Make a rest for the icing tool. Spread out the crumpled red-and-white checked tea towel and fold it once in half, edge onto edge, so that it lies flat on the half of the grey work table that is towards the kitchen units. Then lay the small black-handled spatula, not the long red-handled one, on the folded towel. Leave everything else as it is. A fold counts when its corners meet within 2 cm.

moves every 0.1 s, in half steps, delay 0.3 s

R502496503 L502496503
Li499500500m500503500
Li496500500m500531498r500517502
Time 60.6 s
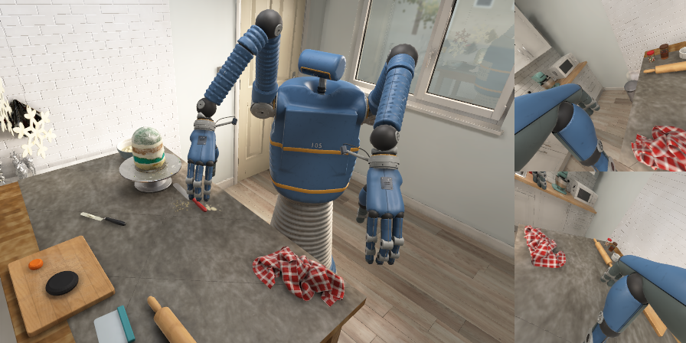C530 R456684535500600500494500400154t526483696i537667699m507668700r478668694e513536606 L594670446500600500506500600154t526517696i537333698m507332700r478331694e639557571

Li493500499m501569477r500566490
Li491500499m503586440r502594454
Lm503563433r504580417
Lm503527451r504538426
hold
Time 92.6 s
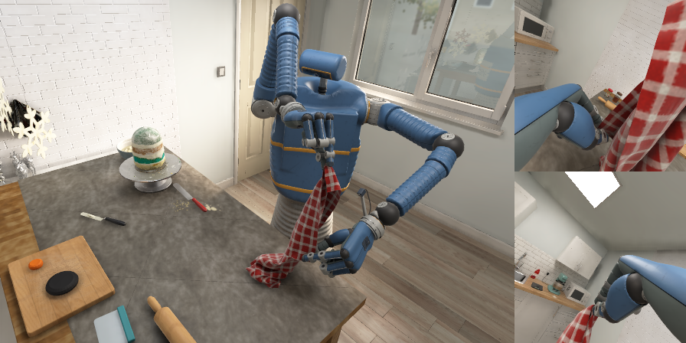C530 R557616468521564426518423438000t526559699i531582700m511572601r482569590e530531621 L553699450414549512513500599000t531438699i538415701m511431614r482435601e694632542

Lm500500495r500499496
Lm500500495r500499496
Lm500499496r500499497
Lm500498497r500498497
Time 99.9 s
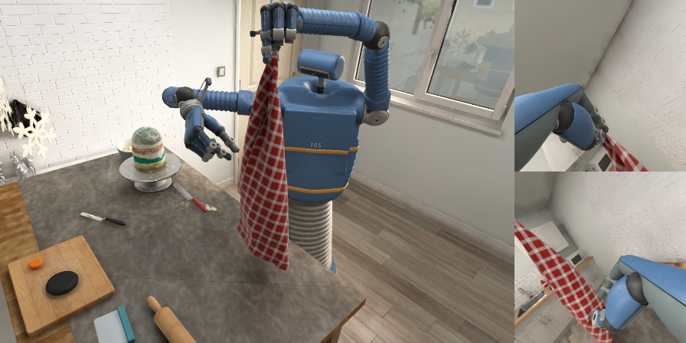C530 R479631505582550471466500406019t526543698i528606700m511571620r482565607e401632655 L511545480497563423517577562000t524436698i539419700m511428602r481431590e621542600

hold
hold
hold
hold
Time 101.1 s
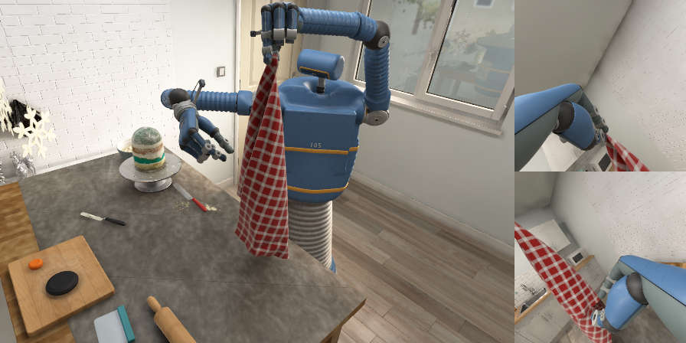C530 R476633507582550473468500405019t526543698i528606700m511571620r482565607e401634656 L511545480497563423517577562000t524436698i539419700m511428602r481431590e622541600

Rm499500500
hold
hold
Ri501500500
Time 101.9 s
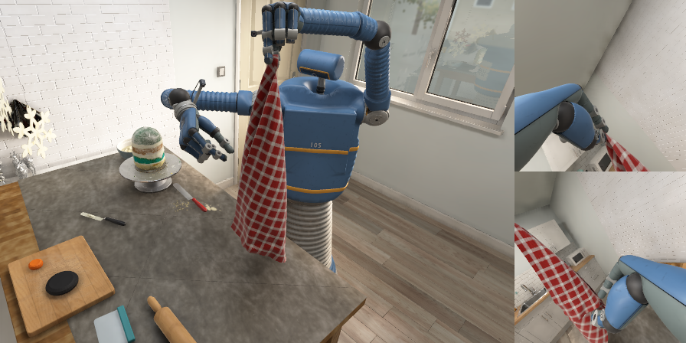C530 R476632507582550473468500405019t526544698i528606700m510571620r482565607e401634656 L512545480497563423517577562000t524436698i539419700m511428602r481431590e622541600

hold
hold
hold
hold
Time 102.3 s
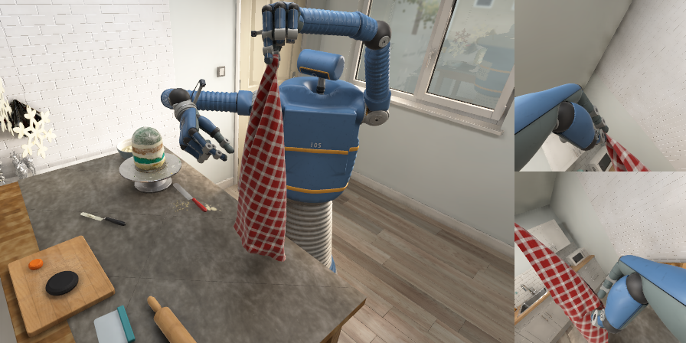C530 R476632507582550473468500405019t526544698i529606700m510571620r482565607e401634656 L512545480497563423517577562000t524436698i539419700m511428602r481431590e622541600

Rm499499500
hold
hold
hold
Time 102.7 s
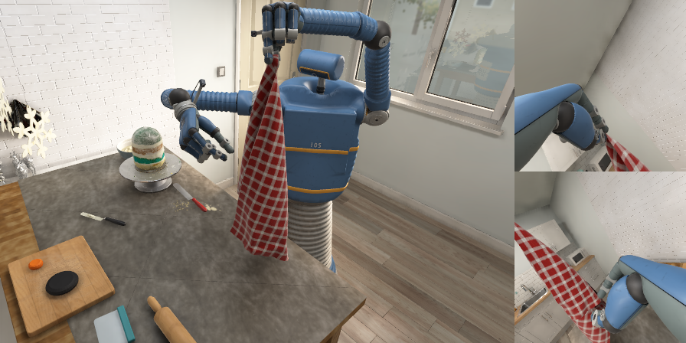C530 R476632507582550473468500405019t526544698i529606700m510571620r482565607e401634656 L512545480497563423517577562000t524436698i539419700m511428602r481431590e622541600

Ri501500500m499500500
hold
Rm499500500
hold
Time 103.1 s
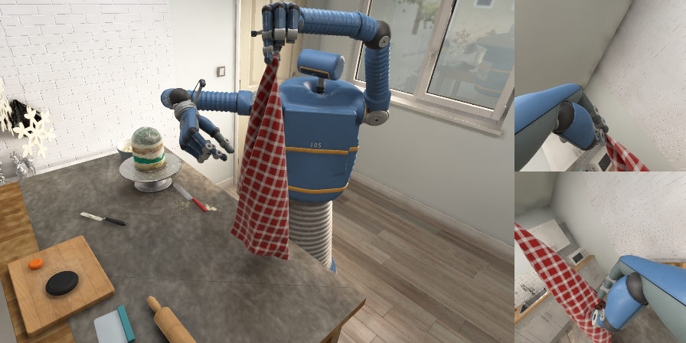C530 R476632507582550473468500405018t526544698i529606700m509570620r482565607e401634656 L512545480497563423517577562000t524436698i539419700m511428602r481431590e622541600

Ri501501500
hold
Rm499500500
Ri501500500
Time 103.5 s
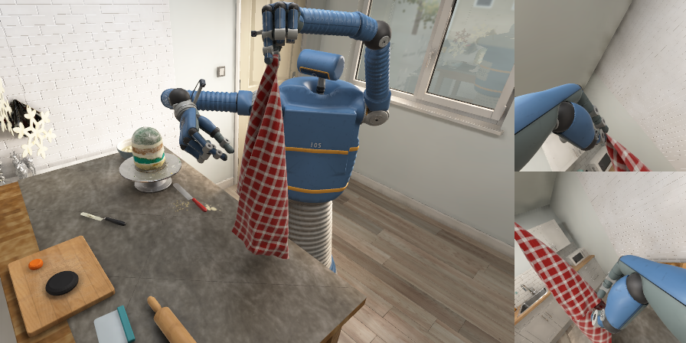C530 R476632507582550473468500405018t526544698i531606700m508570620r482565607e401634656 L512545480497563423517577562000t524436698i539419700m511428602r481431590e622541600

hold
hold
hold
hold
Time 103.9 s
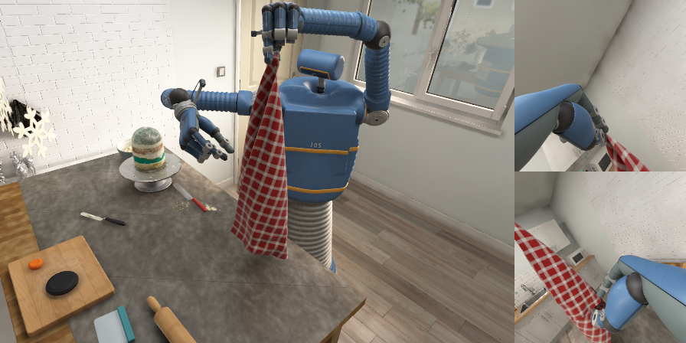C530 R476632507582550473468500405019t526544698i532606700m508570620r482565607e401634656 L512545480497563423517577562000t524436698i539419700m511428602r481431590e622541600

hold
hold
hold
hold
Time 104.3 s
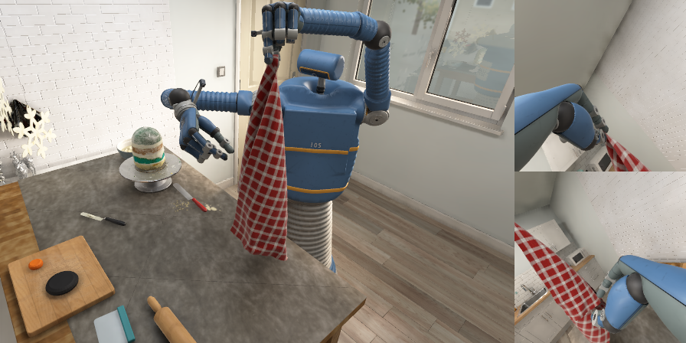C530 R476632507582550473468500405019t526544698i533606700m507570620r482565607e401634656 L512545480497563423517577562000t524436698i539419700m511428602r481431590e622541600

hold
hold
Rm499500500
hold
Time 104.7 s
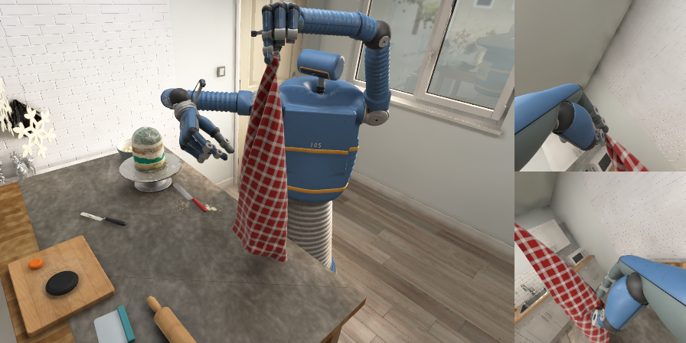C530 R476632507582550473468500405019t526544698i533606700m507570620r482565607e401634656 L512545480497563423517577562000t524436698i539419700m511428602r481431590e622541600

hold
Ri501500500
hold
hold
hold
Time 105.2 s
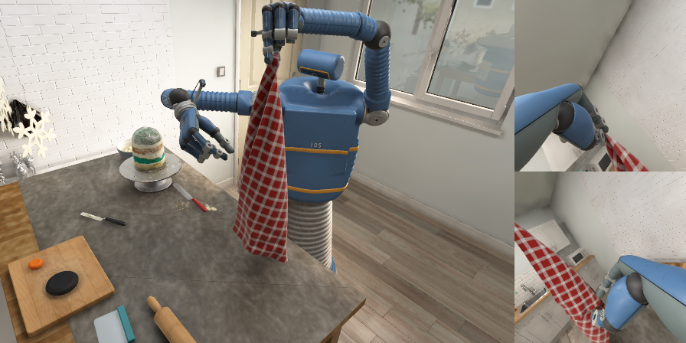C530 R476632507582550473468500405019t526544698i533606700m507570620r482565607e401634656 L512545480497563423517577562000t524436698i539419700m511428602r481431590e622541600

R503500500m499500500 L505496506500502500500
R502504499498502501500 L505496509500506500500
R500512493 L505496514500510503500
R497518490498504504500 L506496521500516503500
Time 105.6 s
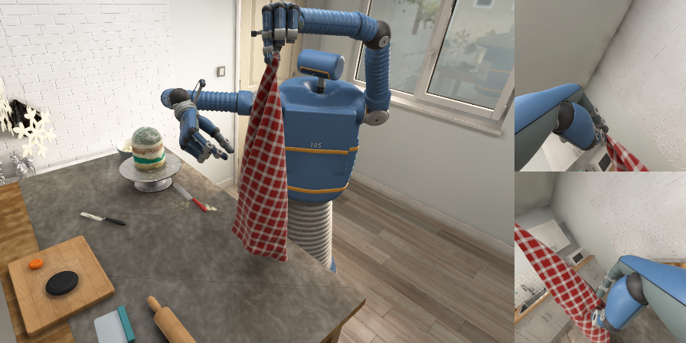C530 R476632507582550473468500405019t526544698i534606700m507570620r482565607e401634656 L512545480497563423517577562000t524436698i539419700m511428602r481431590e622541600

R495528484496506505500i500501500 L506496528499522506500
R493536478498508507500 L506496534499528506500
R492546473496510508500m499500500 L505498539500536507500
R488554469496512508500i501500500 L506498544500540507500
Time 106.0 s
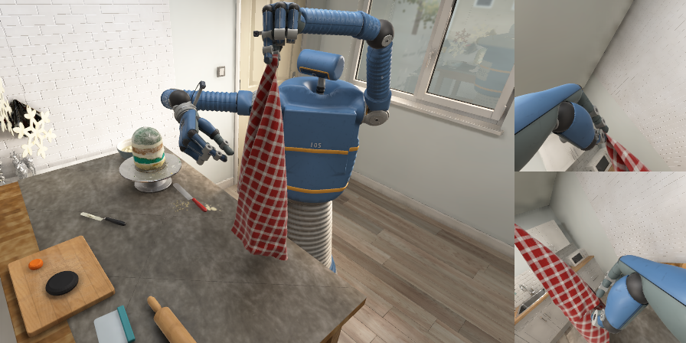C530 R475634505582550472468500405019t526544698i534606700m506570620r482565607e401634656 L511545482493563423519577561000t524436698i539419700m511428602r481431590e626540600

R486558465495514509500 L507500545500544507500
R485560464495514509500 L507500548500546510500
R484562462495514509500m499500499 L505500549502548509500
R484562462496514511500 L503500550502548509500
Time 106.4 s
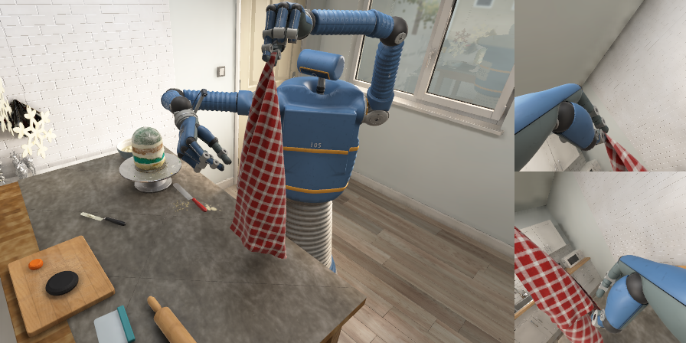C530 R473642500578553467463496407019t526544698i535606700m505570620r482565607e401634655 L511545487478561424527578556000t523436698i539420700m511428602r481431590e639537600

R485564461496514511500e503470475 L504498548502550509500
R486562463496514511500m499500500e502466473 L502500549502550509500
R485562461495514509500e504460466 L503498546500550510500
R484560462495514509500i501500500 L503500546499548508500
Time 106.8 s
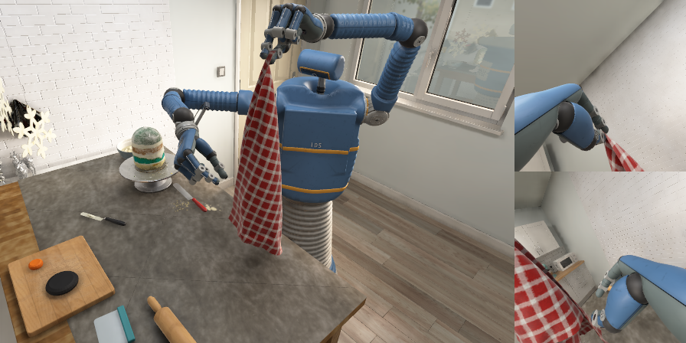C530 R470652493573556461457492410019t526544698i536606700m505570620r482565607e401633654 L510545495457559432537580547000t522436698i539421700m511428602r481431590e656538595

R486560465496510508500m499500500 L503500546499548508500
R490556467498504507500 L503498546500548507500
R494552469501496504500m499500500 L501498547502550506500
R504548472501490502500 L500496546501548504500
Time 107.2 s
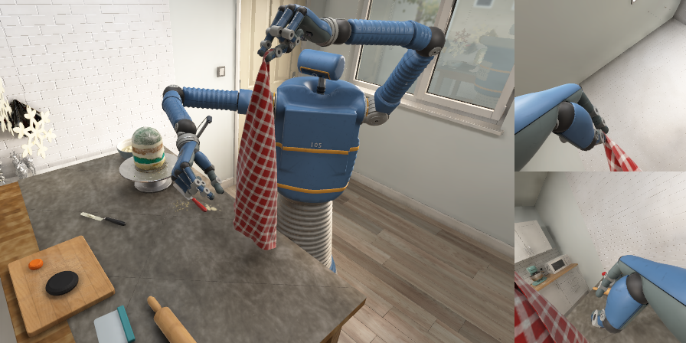C530 R467663486567558454452487413019t526544698i536606700m504570619r482565607e401628650 L508545503438557446545582535000t522436698i538421700m511428602r481431590e670544586

R524542479503484500500e529400422 L501498537501538504500
R531532488503484498500 L501496527501526504500
R511512494e564324413 L503498520501518502500
R476492495500498503500e571332425 L503496518501514502500
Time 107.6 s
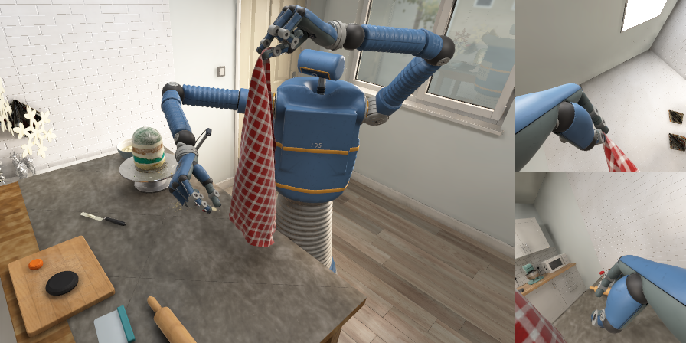C530 R465673480566559454453486413019t526544698i537606700m503570619r482565607e402622643 L507545512425555464550584522000t521436698i538422699m511428602r481431590e677550579

R466488496500500503500e567362433 L502494519500514500500
R476492495500498503500 L499496518500514500500
R498504497504492502500 L498498517500514500500
R507514490504482499500e566438402 L498498524502522499500e468496497
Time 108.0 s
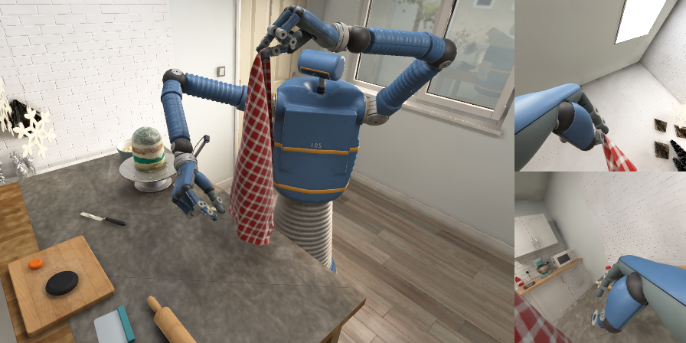C530 R469678478571559460460487409019t526543698i537606700m503570619r482565607e409601633 L507545516420554474552584516000t521436698i538422699m511428602r481431590e678551578

R513520487508470497500e576450379 L498496534502532499500e458498494
R516524485508460494500 L497494542502542499500e447500487
R519528485511454494500 L495496549502546499500e439510476
R518528484510454493500 L492496552502546499500
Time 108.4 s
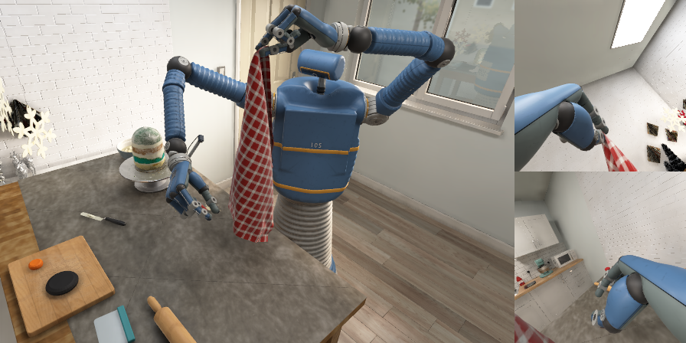C530 R465677478572559463463487408019t526543698i537606700m503570619r482565607e417587624 L505545519418554481553584511000t521436697i538422699m511428602r481431590e676551578

R519526483510454493500 L490498553500546497500
R521524484508456491500 L490496553500546497500
R521522484508458491500 L490496553500546497500
R520520487507462492500 L492498549502542499500
